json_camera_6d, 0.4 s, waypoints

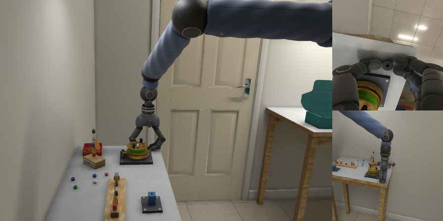R -90 180 1306, -5 97 24, 97 -1 26, 29, tips 0 -26 159, 15 25 160, -15 25 160. Base. Camera 505, 5 -97 -25
{"arm": {"position": [-0.090, 0.180, 1.306], "rotation": [-0.250, -0.247, 0.936, 0.967, -0.012, 0.255], "gripper": 0.029, "thumb": [0.000, -0.026, 0.159], "index": [0.015, 0.025, 0.160], "middle": [-0.015, 0.025, 0.160]}, "base": [0.000, 0.000, 0.000]}

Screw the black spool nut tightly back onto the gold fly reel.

{"arm": {"position": [-0.090, 0.182, 1.306], "rotation": [-0.242, -0.246, 0.938, 0.969, -0.010, 0.247], "gripper": 0.019, "thumb": [0.000, -0.022, 0.158], "index": [0.015, 0.019, 0.160], "middle": [-0.015, 0.018, 0.160]}, "base": [0.000, 0.000, 0.000]}
